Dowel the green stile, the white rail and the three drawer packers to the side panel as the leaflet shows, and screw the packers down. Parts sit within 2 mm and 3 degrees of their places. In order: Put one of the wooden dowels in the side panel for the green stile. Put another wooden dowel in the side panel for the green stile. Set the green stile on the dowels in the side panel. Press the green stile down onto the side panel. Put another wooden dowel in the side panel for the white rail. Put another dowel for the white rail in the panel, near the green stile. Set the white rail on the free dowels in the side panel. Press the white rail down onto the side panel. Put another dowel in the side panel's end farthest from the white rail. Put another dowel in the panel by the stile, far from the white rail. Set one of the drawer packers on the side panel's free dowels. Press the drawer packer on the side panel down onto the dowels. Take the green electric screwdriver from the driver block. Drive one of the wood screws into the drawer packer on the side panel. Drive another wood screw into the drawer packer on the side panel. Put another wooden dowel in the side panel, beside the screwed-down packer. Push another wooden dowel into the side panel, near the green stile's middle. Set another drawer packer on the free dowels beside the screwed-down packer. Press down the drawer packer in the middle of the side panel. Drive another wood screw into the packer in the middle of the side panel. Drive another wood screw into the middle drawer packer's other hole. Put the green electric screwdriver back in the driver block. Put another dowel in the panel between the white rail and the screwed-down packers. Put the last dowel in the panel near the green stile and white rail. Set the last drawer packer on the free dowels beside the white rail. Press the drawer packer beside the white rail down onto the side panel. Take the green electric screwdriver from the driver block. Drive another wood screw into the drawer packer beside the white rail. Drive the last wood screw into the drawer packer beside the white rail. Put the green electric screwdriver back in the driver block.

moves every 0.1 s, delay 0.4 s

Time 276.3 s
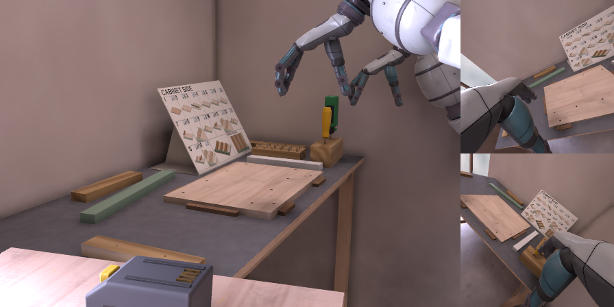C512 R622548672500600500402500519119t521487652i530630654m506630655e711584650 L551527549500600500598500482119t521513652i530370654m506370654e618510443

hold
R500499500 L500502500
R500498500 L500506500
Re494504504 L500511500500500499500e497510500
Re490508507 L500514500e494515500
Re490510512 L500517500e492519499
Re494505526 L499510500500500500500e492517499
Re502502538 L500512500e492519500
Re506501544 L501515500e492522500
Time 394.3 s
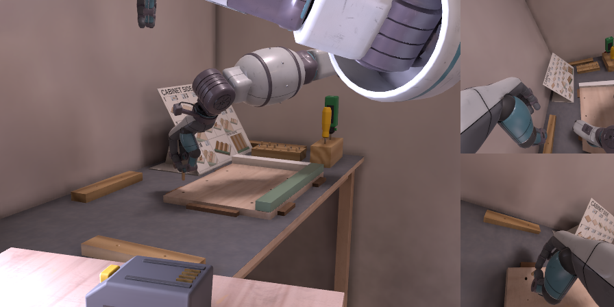C512 R472586581500600500444500583000t524546633i528568636m509555581e589510613 L452488578500600500520500402046t521475653i529409654m506408655e448460442

hold
hold
R500506500
R500511500500500501500
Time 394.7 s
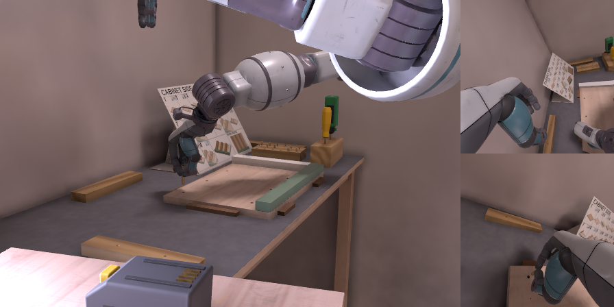C512 R472588581500600500444500583000t524546633i528568636m509555581e588512612 L452488578500600500520500402046t521475653i529409654m506408655e448460442

R500513500
R500511501e499502499
R500508501e498501498
R500505500
R500503500
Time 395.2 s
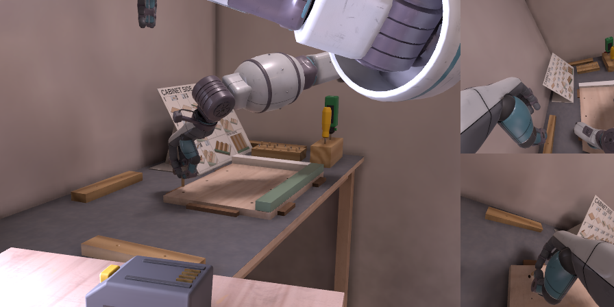C512 R472590581499600500444499583000t524546633i528568636m509555581e588514612 L452488578500600500520500402046t521475653i529409654m506408655e448460442

R500502500
R500501500
hold
hold
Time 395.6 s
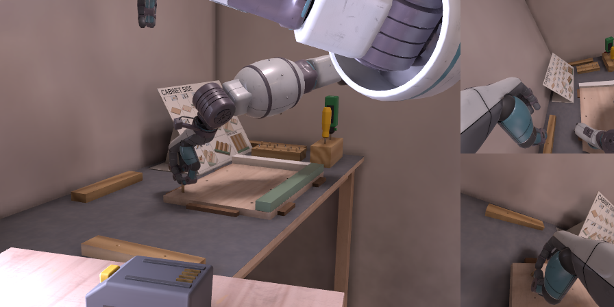C512 R472594581499600500444499583000t524546633i528568636m509555581e588515612 L452488578500600500520500402046t521475653i529409654m506408655e448460442

R500504501t502509495i501493496m500500501
R500508501t502516491i502487492m500500502
R500511501t503521488i503482489m500500501
R500513501i503482489m500500498
R499515501t503521488m500501497
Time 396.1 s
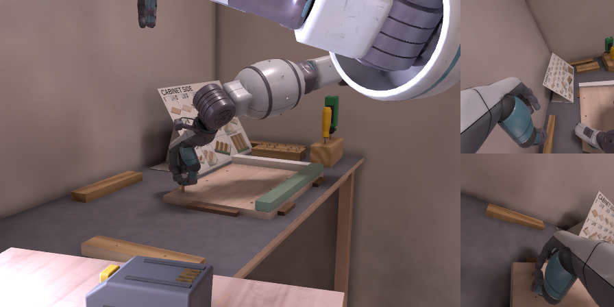C512 R472594581499600500444499583000t524546634i528567636m509555581e588515611 L452488578500600500520500402046t521475653i529409654m506408655e448460442

R500516501
R500514501i504482488
hold
hold
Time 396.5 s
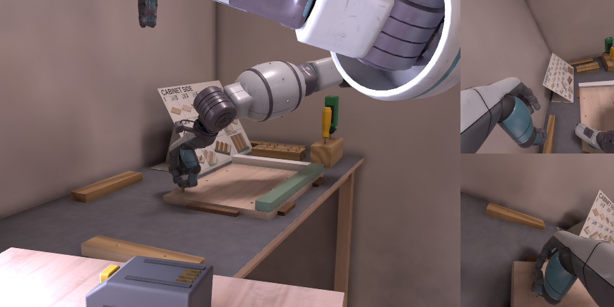C512 R472596581498600500444499583000t524546633i528567635m509555581e588517611 L452488578500600500520500402046t521475653i529409654m506408655e448460442

hold
R500509501t503516492i503486492
R500506501t501506498i501495498
R500503501t500499500i500500501e498496500
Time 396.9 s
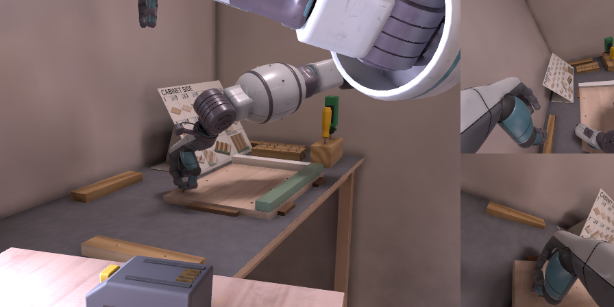C512 R472597581498600500444499583000t524545633i528567634m509556579e588518611 L452488578500600500520500402046t521475653i529409654m506408655e448460442

R500500501i500501500
R500497500t500499500i500502500
R500494500t500499500
R500490500t500497500i499503500
R500487500t500495500i499508500m500499504
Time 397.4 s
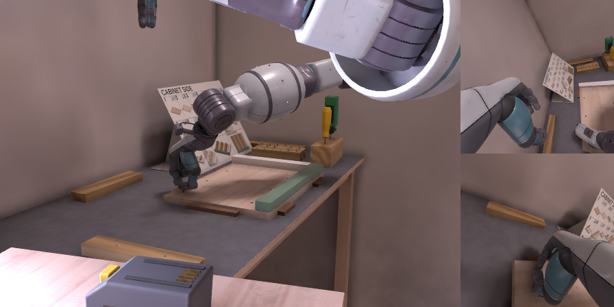C512 R472597581498600500444499583000t524544633i528567635m509556579e588517611 L452488578500600500520500402046t521475653i529409654m506408655e448460442

R502481504m500500507
R505477512500502499500t500499500i499505501m500500507
R514482533500505499500t501500500m500500507e519485513
R523492551500507500500m500499506e530489517
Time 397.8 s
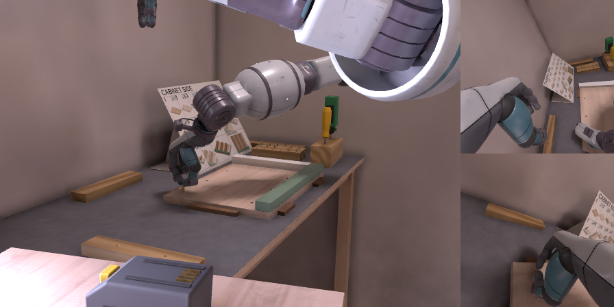C512 R472594581499600500444499583001t523542633i527570634m509556579e588515612 L452488578500600500520500402046t521475653i529409654m506408655e448460442

R528498563500508500500m500499505e537494519
R528499564500508500500e537496517
R528499564500509500500e535496515
R528498564500509500500e535495514
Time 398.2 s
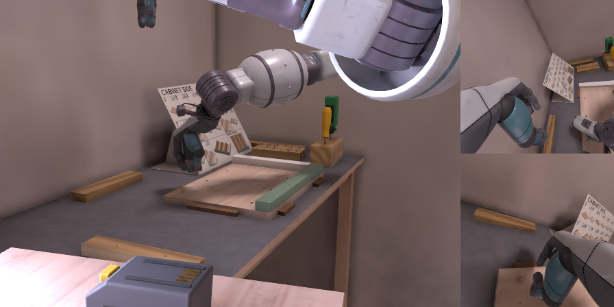C512 R476586590499600501448499585006t524539633i526576635m509555589e592511614 L452488578500600500520500402046t521475653i529409654m506408655e448460442

R528498563500509500500e532496512
R528498563500509500500e529497510
R527498564500509500500e527497508
R528499564500508500500e524497506
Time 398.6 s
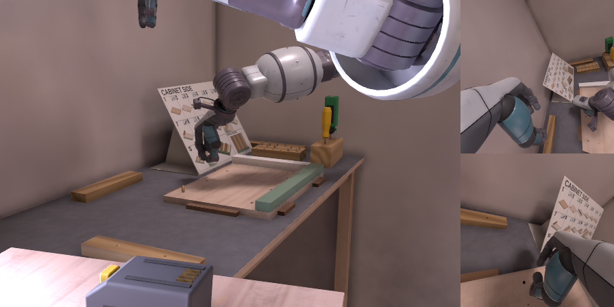C512 R487586617499600501459499591006t524539633i526576635m509554592e607508622 L452488578500600500520500402046t521475653i529409654m506408655e448459442

R528499564501508500500e522497505
R528498563501508500500e519498504
R528499562500509500500e516500503
R527497563500509500500e513499503
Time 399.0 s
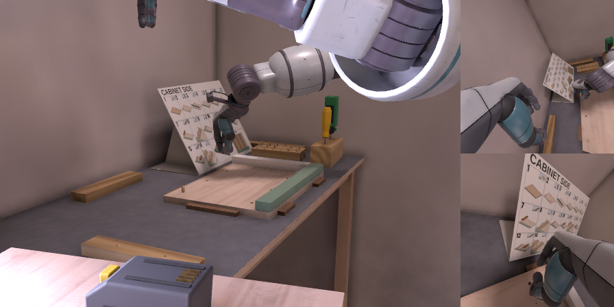C512 R499585643499600500471500596006t524539633i526576635m509554592e620507626 L452488578500600500520500402046t521475653i529409654m506408655e448460442

R527498564501509500500e509499502
R528499564501508500500e506500501
R528496564501508500500e503500500
R528497563501509500500e499501499
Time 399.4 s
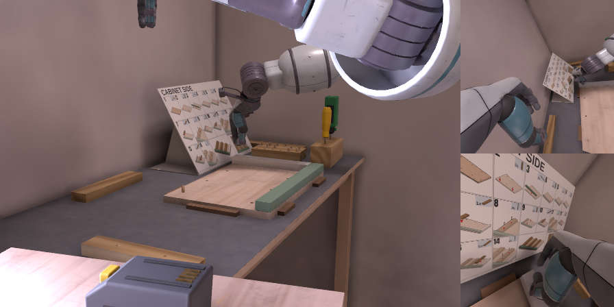C512 R510584670500600500483500598006t524539633i526576635m509554592e628506628 L452488578500600500520500402046t521475653i529409654m506408655e448459442

R528500562501509500500e493503499
R526500561502508500500e488504498
R520505548502506500500e486506497
R512513531501504500500
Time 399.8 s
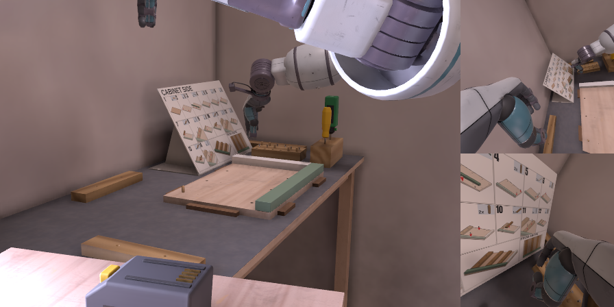C512 R522583696500600500494500600006t524539633i526576635m509554592e630506628 L452488578500600500520500402046t521475653i529409654m506408655e448459442

R505515514
R501512505502501500500
R499507500
hold
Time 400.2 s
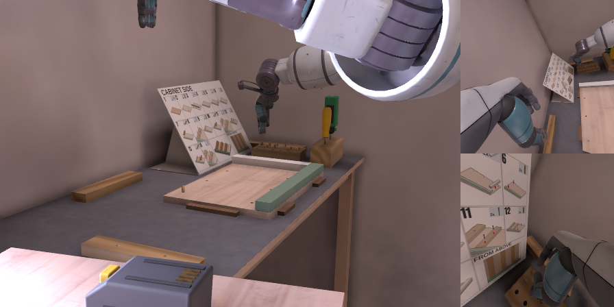C512 R532584719500600500505500600006t524539633i526576635m509554592e626507627 L452488578500600500520500402046t521475653i529409654m506408655e448460442

hold
hold
hold
hold
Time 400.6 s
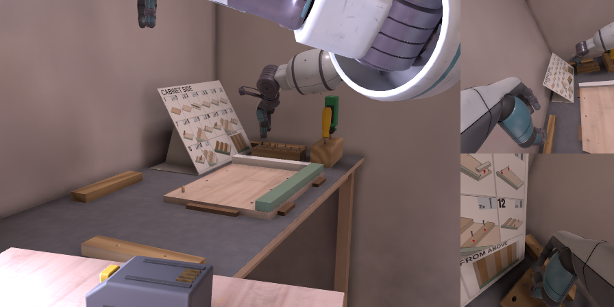C512 R533589721500600501506499600006t524539633i526576635m509554592e623510626 L452488578500600500520500402046t521475653i529409654m506408655e448460442

hold
R499500500
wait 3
R501507499499500501500
R501512499
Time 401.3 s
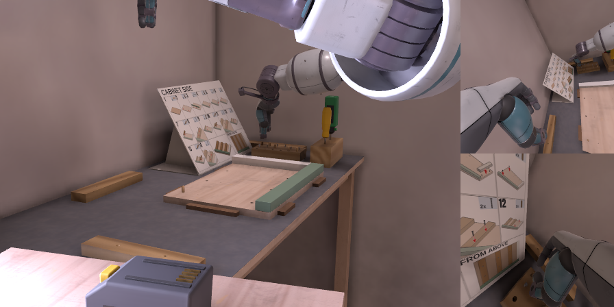C512 R533589721500600501506499600006t524539633i526576635m509554592e623511626 L452488578500600500520500402046t521475653i529409654m506408655e448460442

R501514500
R500509501
R500506500
hold
hold
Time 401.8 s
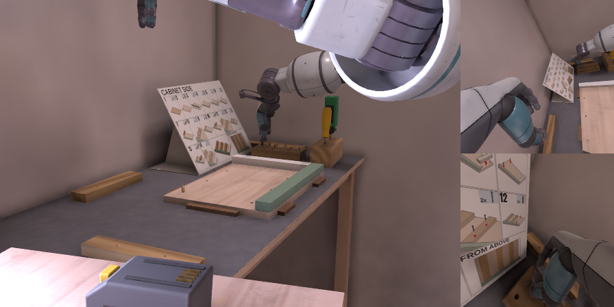C512 R533592721500600500506500600006t524539633i526576635m509554592e623512626 L452488578500600500520500402046t521475653i529409654m506408655e448460442

hold
hold
hold
R501500501t500504500i501496500
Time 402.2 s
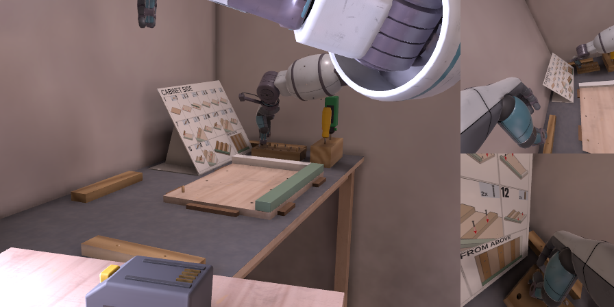C512 R533594721499600500506500600006t524539633i526576635m509554592e622514626 L452488578500600500520500402046t521475653i529409654m506408655e448460442

R501499501501501499500t500505500i501495500
Rt500505500i501495500
Rt500504500i501495500
Ri500495500
Rt500503500i500495500
Rt499500500i500499500
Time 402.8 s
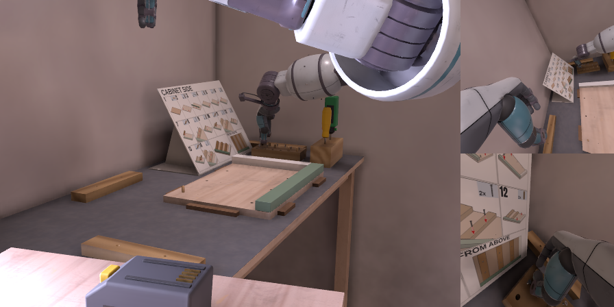C512 R533594721500600501507499600000t524543633i527572636m509554592e622514626 L452488578500600500520500402046t521475653i529409654m506408655e448460442

Rt500501499i500499499
R500501500t501503498i501497498m500500496
hold
Rt501504498m500500496
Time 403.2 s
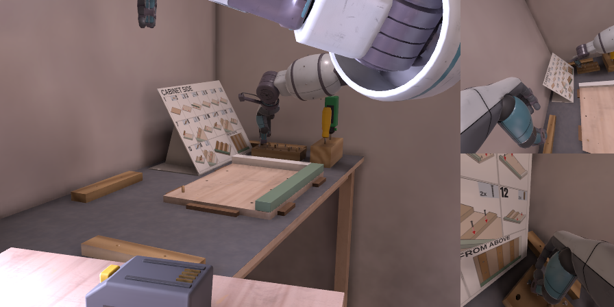C512 R533594721500600501507499600000t524546634i527567636m509554592e622513626 L452488578500600500520500402046t521475653i529409654m506408655e448460442

Rm500500496
Rm500500496
Rm500500496
R500500500
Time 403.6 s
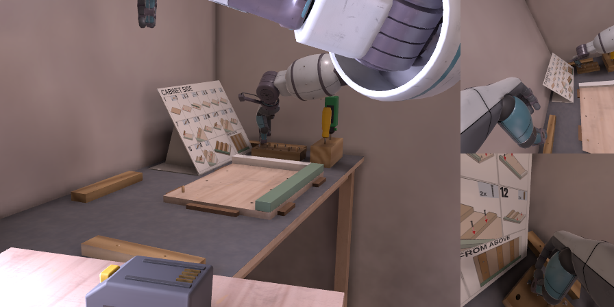C512 R533594721500600501507499600000t524546633i528567635m509554589e622514626 L452488578500600500520500402046t521475653i529409654m506408655e448460442

R500498500m500500497
R500494500
R500490500
R500486500
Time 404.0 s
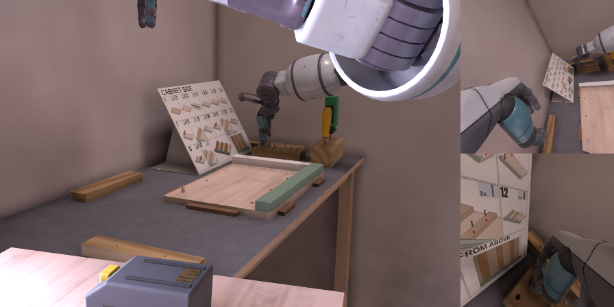C512 R533594721500600501507499600000t524546633i528567635m509554584e622514626 L452488578500600500520500402046t521475653i529409654m506408655e448460442

R500482500e504488502
R500477500500499500500e505485503
R499471497500498500500e509483504
R499469491499496500500e515483505
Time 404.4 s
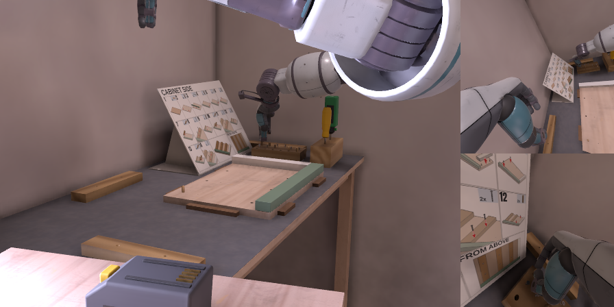C512 R533591721500600501507499600000t524546633i528567636m509554582e623513626 L452488578500600500520500402046t521475653i529409654m506408655e448460442

R496477470499487500500e533486507
R495489449499478500500e547490507
R494498435499472500500e551495505
R493501432499470500500e545497503
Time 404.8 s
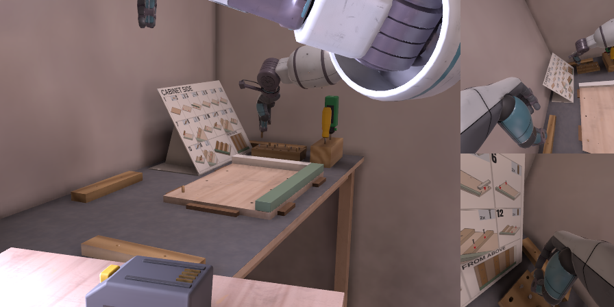C512 R533581720500600502505498600000t524546633i528567636m509554581e625507627 L452488578500600500520500402046t521475653i529409654m506408655e448460442

R492504431499469500500e539499501
R492505431498469500500e533500500
R492503431498470500500e527499499
R492505431498470500500e521500499
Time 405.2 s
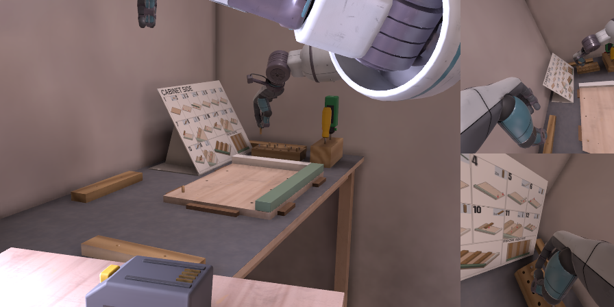C512 R531576699500600502474498596000t524546633i528567636m509554581e642502630 L452488578500600500520500402046t521475653i529409654m506408655e448460442

R492503431498469500500e516500499
R492504431498469500500e512500499
R492503432498470500500e508499499
R492503432498470500500e503500499
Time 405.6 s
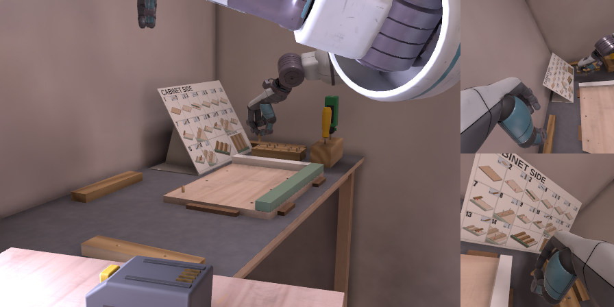C512 R527578671500600503436498577000t524546633i528567636m509554581e656502630 L452488578500600500520500402046t521475653i529409654m506408655e448460442

R492504431498469500500e498499500
R491504431498469500500e493499501
R491504431498470500500e488501501
R491503431498470500500e483500501
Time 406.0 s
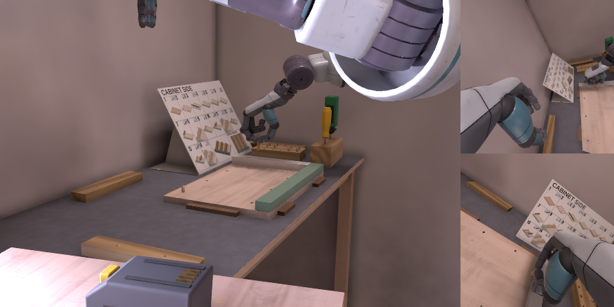C512 R524578643500600503409499543000t524546633i528567636m509554581e661501630 L452488578500600500520500402046t521475653i529409654m506408655e448460442

R492503431498469500500e478501501
R491504431499469500500e473503501
R491504431499470500500e469506500
R491503431499470499500e464507499
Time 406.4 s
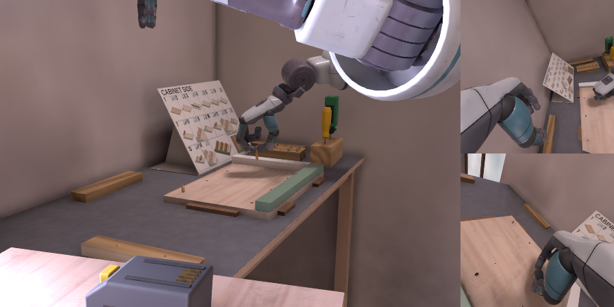C512 R521580614499600502400499501000t524546633i528567636m509554581e659501630 L452488578500600500520500402046t521475653i529409654m506408655e448460442

R491503431498469499500e459511497
R491504433498470499500e457512496
R493510447499477500500e464513495
R495515464499484500500e474514495
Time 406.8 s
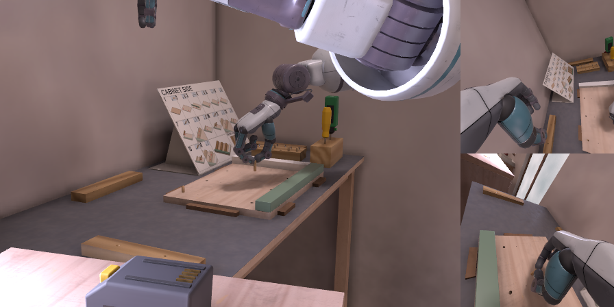C512 R518581586499600502409500458000t524546633i528567636m509554581e649502630 L452488578500600500520500402046t521475653i529409654m506408655e448460442

R498516482499492500500
R500514493
R501509499
hold
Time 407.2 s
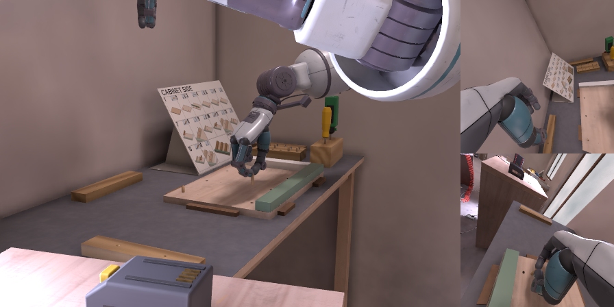C512 R515584561499600502430500428000t524546633i528567636m509554581e633506629 L452488578500600500520500402046t521475653i529409654m506408655e448460442

R499500500
hold
R500501500500499500500
R500505500
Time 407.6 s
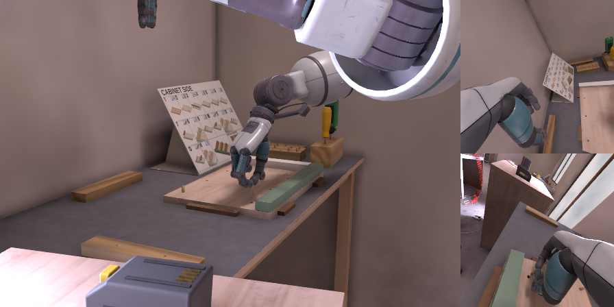C512 R515589558499600501434500425000t524546633i528567636m509554581e629510628 L452488578500600500520500402046t521475653i529409654m506408655e448460442

R499509500
R499511500
R500511500
R500508500
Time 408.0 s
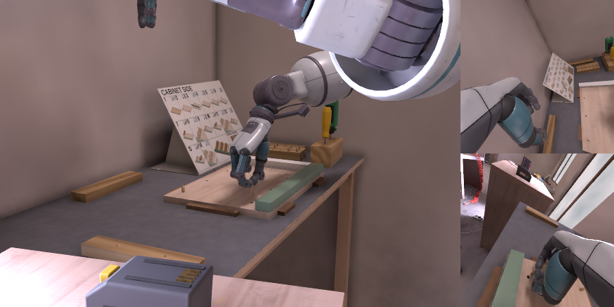C512 R514589558499600501434500425000t524546633i528567636m509554581e629510628 L452488578500600500520500402046t521475653i529409654m506408655e448460442

R500505500
R500503500
R500503499
hold
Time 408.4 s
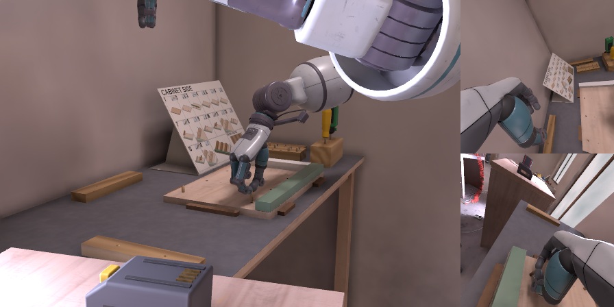C512 R514593558499600501434500425000t524546633i528567636m509554581e629513627 L452488578500600500520500402046t521475653i529409654m506408655e448460442

hold
hold
R499504500
R499507500t501508497i501493496m500501501
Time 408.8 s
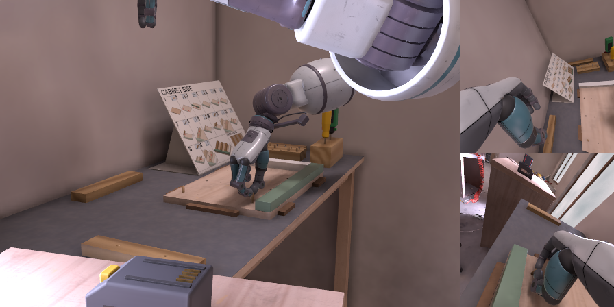C512 R514595559499600501434500425000t525546633i528567635m509554581e629514627 L452488578500600500520500402046t521475653i529409654m506408655e448460442

R499510499t502515493i502487492e497503499
R500512499t503521489i503482489m500501499e496503499
R500514499500500499500m500500498
R500514499m500500497
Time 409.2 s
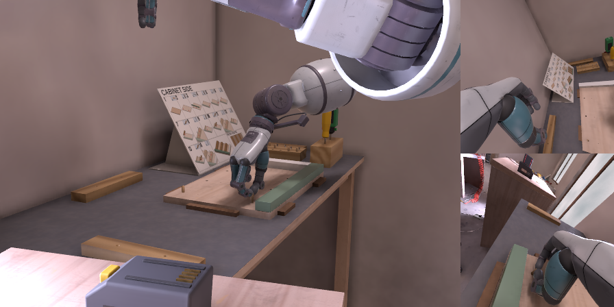C512 R514595559499600501434500425000t525546633i528567635m509554581e629514627 L452488578500600500520500402046t521475653i529409654m506408655e448460442

R500512499
Ri503482489
hold
hold
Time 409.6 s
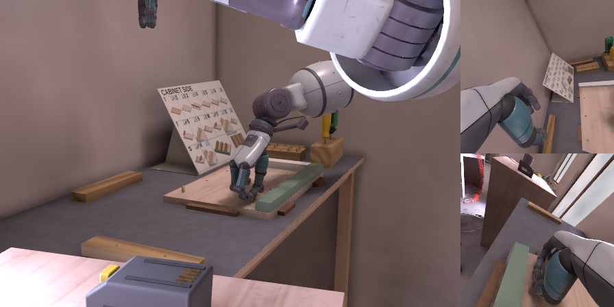C512 R514597559499600500434500425000t524545633i529566634m509555581e628515627 L452488578500600500520500402046t521475653i529409654m506408655e448460442

R500508500t503516492i503486492
R499506500t501506498i501495498
R499504500t500499500i501500500
R499501500i500501500
R500499500t500499500i500502500
R500496500t500499500
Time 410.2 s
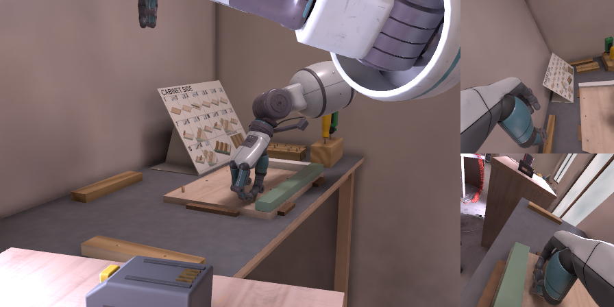C512 R514597558500600500434500425000t523545633i528566634m509555579e628515627 L452488578500600500520500402046t521475653i529409654m506408655e448460442

R500492500t500497500i499503500
R500488500t501494500i499508501m500499504
R500482500t501496500i499508501m500499508
R500478500t500499500m500498509e501486502
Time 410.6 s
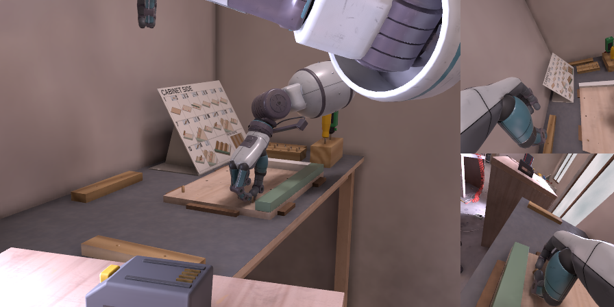C512 R514598558500600501434500425000t523544633i528567634m509555579e628515627 L452488578500600500520500402046t521475653i529409654m506408655e448460442

R500484500t500501500m500500508e502488502
Rm500501506
hold
R500500500
